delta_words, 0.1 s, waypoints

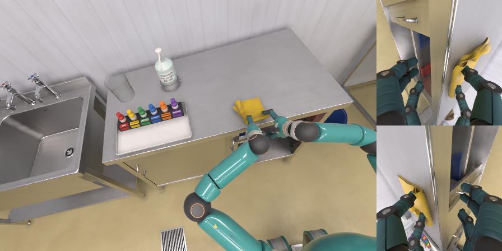R 230 782 443, -31 73 61, 12 67 -73, 85, tips 0 -52 146, 12 50 147, -12 50 147. L 158 782 425, 8 73 68, -14 -67 73, 84, tips 0 51 146, 12 -50 147, -12 -50 147. Base. Camera 1665, -15 85 51, 98 18 0

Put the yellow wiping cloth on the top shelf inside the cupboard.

R near 2 tipaway 1 close 7t500505500i500497500m500499500 L near 2 tipaway 0 close 7t500495500i500501500m500503500 B500500500
